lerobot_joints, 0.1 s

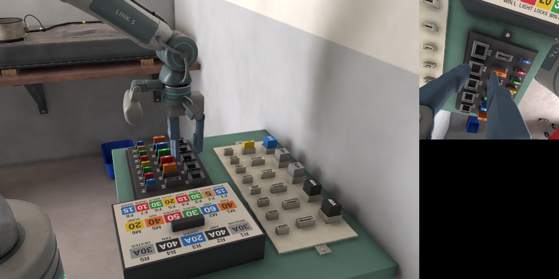R joints -20 14 113 1 55 -80, 460 157 891, -2 0 -100, -98 -17 2, 38. Torso joints 20. Base. Camera 449 -644 1336, 10 88 -46, 99 -11 0
{"j1.pos": -19.8, "j2.pos": 13.8, "j3.pos": 112.6, "j4.pos": 0.5, "j5.pos": 54.6, "j6.pos": -80.4, "grip.pos": 42, "t1.pos": 19.7, "forward.pos": 0.0, "left.pos": 0.0, "turn_left.pos": 0.0}

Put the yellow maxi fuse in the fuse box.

{"j1.pos": -21.1, "j2.pos": 20.0, "j3.pos": 103.3, "j4.pos": 0.5, "j5.pos": 57.3, "j6.pos": -79.2, "grip.pos": 42, "t1.pos": 19.9, "forward.pos": -0.1, "left.pos": 0.0, "turn_left.pos": 0.0}
